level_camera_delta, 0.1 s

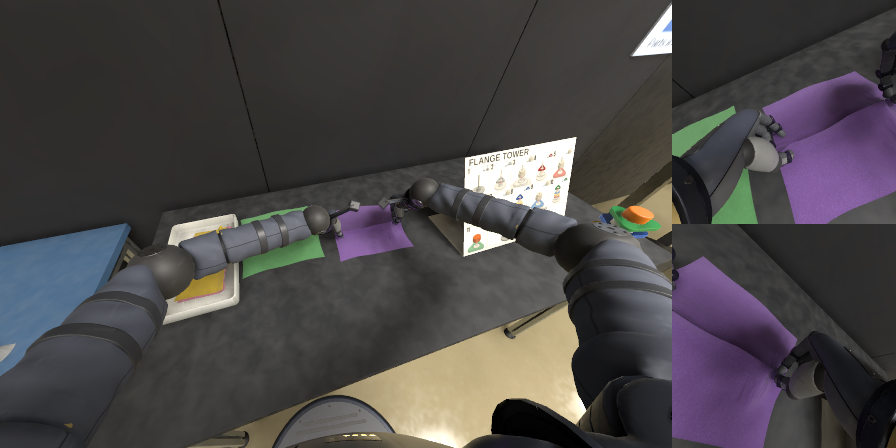R 209 553 555, 9 100 0, -19 2 98, 0, tips 15 39 123, 17 53 124, 6 45 62, -10 43 56, -22 41 51. L 15 565 505, 37 93 5, 19 -2 -98, 8, tips 15 -39 125, 15 -80 126, 6 -43 74, -10 -40 66, -21 -39 60. Base. Head -8 46. Camera 581, 0 72 70, 100 0 0

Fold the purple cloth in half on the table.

R500501501t501513495i501489496m500500500r500500500l500500500 L500502500499500500496t500497500i500500500m500500500r500500500l500500501 B500500500
